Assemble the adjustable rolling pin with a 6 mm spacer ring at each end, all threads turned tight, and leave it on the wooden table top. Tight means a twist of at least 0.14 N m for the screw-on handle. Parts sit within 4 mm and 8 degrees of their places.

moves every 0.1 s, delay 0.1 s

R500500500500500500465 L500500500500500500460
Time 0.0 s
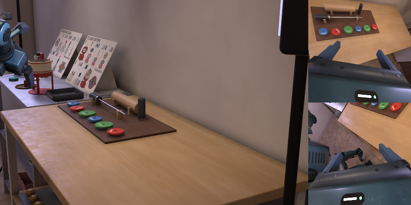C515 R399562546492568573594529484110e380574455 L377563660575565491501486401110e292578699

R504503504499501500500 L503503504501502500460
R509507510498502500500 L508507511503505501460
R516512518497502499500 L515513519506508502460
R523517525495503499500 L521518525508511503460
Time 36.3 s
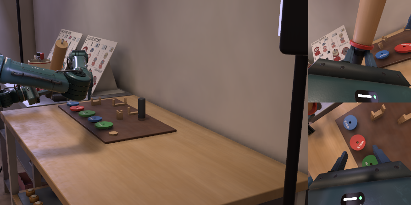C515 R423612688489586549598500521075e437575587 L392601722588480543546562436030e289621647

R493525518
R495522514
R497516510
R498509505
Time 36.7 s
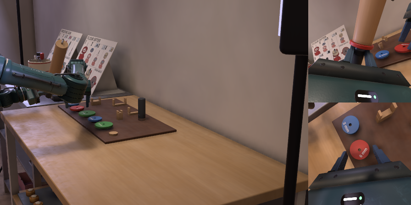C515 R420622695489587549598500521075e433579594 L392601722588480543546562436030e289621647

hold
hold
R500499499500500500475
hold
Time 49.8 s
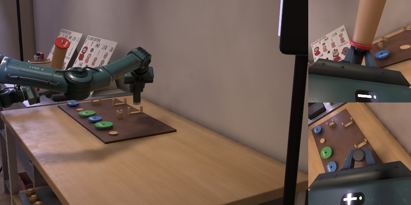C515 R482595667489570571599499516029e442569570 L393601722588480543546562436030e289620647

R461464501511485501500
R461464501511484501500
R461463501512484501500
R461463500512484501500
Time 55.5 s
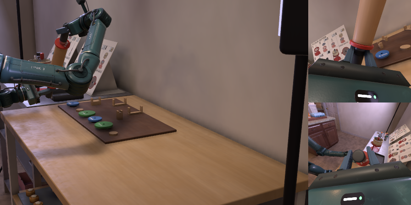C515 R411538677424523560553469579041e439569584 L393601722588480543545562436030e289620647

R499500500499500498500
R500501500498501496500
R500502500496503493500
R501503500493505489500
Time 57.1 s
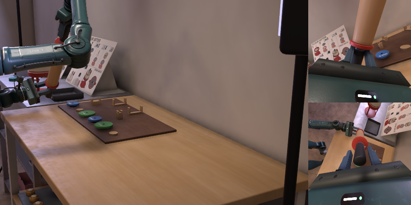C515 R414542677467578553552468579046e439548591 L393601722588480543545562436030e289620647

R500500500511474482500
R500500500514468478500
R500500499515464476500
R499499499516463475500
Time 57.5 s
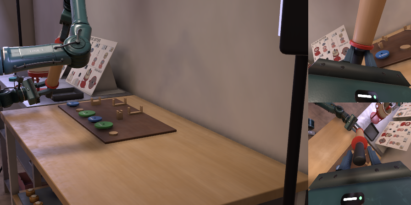C515 R414542677468579553505446584046e439548591 L393601722588480543545562436030e289620647

R499499500516463475500
R500500500516463475500
R500500499516463476500
R499500499515463476500
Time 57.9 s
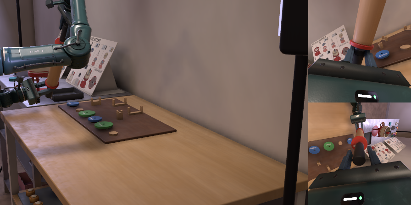C515 R414542677468579553442440555046e438549592 L393601722588480543545562436030e289620647

R499500500514466477500
R500500500513470480500
R500500499510479485500
R500499499505490493500
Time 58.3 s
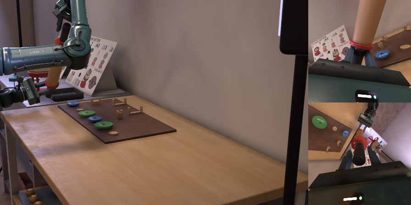C515 R414542677468579553410458508046e438549593 L393601722588480543545562436030e289620647

hold
hold
R499500500500501500472
hold
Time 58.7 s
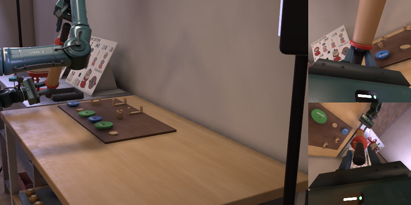C515 R414542677468579553408461503044e438550593 L393601722588480543545562436030e289620647

hold
hold
hold
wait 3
R500499500495511507500
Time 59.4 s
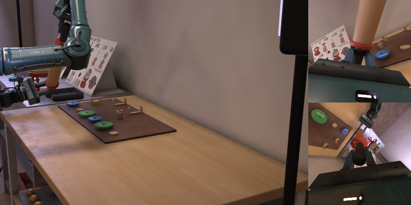C515 R414542677468579553408461503029e438550593 L393601722588480543545562436030e289620647

R500499500490522515500
R500500499486531521500
R500500499484537525500
R500500499483540527500
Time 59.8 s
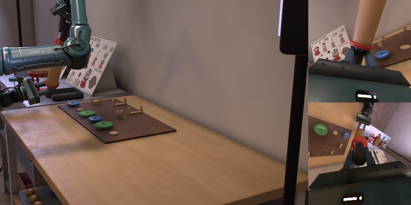C515 R414542677468579553418449527029e438549593 L393601722588480543545562436030e289620647

R500500499482541527500
R500500499482541527500
R500500500482541527500
R500500500482541526500
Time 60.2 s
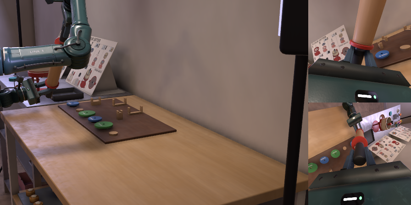C515 R414542677468578553483440578029e439549592 L393601722588480543545562436030e289620647

R500500499482541526500
R500500499482541526500
R500500499482541526500
R500500499482540526500
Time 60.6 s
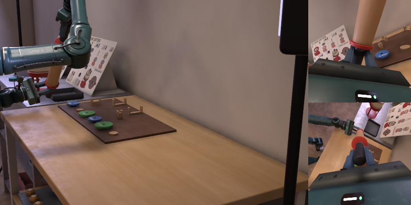C515 R414542677468578553546463581029e439548591 L393601722588480543545562436030e289620647

R500500499481540527500
R500500499481541527500e501493496
R500500499481541527500
R500500499481540527500
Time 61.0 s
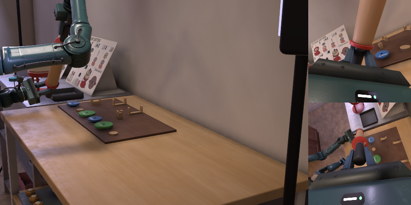C515 R414542677468578554593515534029e439547590 L393601722588480543545562436030e289620647

R500500499481540527500
R500500499481540527500
R500500499481540527500
R500500499481540527500
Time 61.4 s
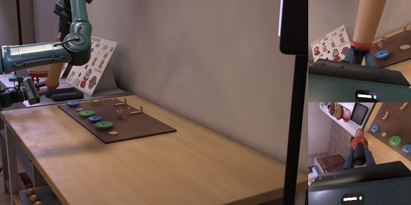C515 R414542677468578554584550477029e440545589 L393601722588480543545562436030e289620647

R500500499481540527500
R499500499481540527500
R499500499481540527500
R499500499482540527500
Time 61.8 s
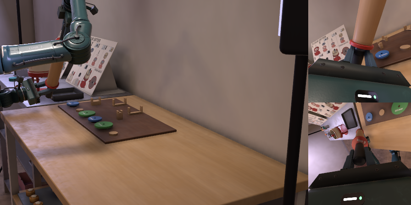C515 R414542677469578554520561423029e440544588 L393601722588480543545562436030e289620647

R500500499483538526500
R500499499486528520500
R500499499491519513500
R499500499493514510500
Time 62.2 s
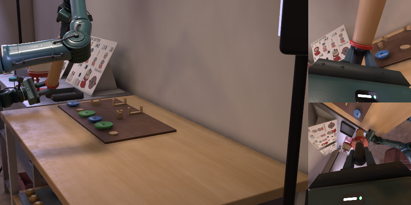C515 R414542677469579553457538418029e440543587 L393601722588480543545562436030e289620647

R500500499494513509500
R500500499494513509500
R499499499493514510500
R499499499491518513500 L500498500499500498500
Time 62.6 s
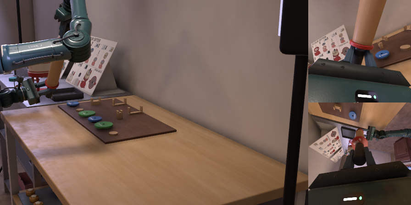C515 R414542677469579553438526426029e440543587 L393601722588480543545562436030e289620647

R499500499490521514513
R500500499493514510500
hold
hold
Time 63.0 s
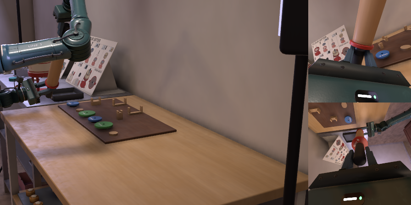C515 R414542677469579553417505444034e440542587 L393601722588479543546562436030e290620646

R499500500501498499500
R499499500505489493500
R500500499509478485500
R500500499514468478500
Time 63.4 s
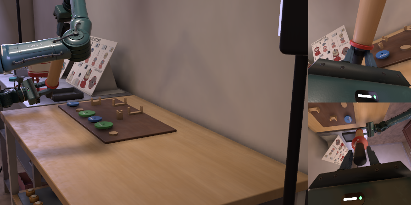C515 R414542677468579553418505443042e440542587 L393601722588479543546562436030e290620646

R500500500517462474500
R499500500518459472500
R499499500518458472500
R500499500518458472500
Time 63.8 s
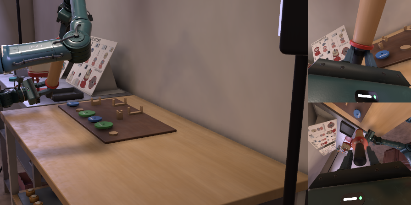C515 R414542677468579553471545416042e440543588 L393601722588479543546562436030e290620646

R500500500518458472500
R500500499518458472500
R500500499517460473500
R500500499513470479500
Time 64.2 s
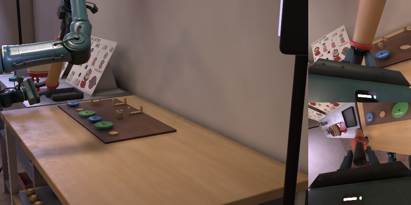C515 R414542677468579553536562430042e439545589 L393601722588479543546562436030e290620646

R499500500509481486500
R499500500507485490500
R500499500506486491500
R500499499505487491500
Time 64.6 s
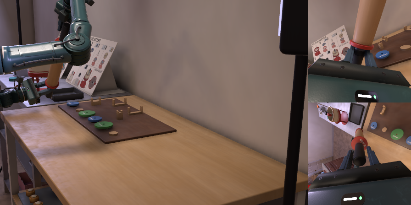C515 R414542677468579553577554466042e439546589 L393601722588479543546562436030e290620646

R499499499506485490500
R499500499511474483500
R500500500516464476500
R500500500518459473500
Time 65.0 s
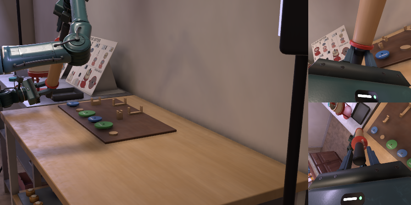C515 R414542677468579553589544488042e439546590 L393601722588479543546562436030e290620646

R500500500518458472500
R500500500518459472500
R499500499518459472500
R499500499518458472500
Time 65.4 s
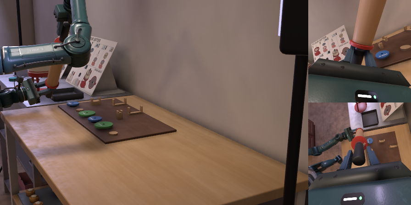C515 R414542677468579553586501551042e439547591 L393601722588479543546562436030e290620646

R500499500518458471500
R500499500518458472500
R500500499518458472500
R500500499518458472500
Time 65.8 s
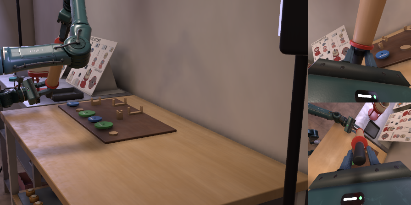C515 R414542677469579553532456584042e439548592 L393601722588479543546562436030e290620646

R500500500518458472500
R499500500518458472500
R499500500518458471500
R499499499518458471500
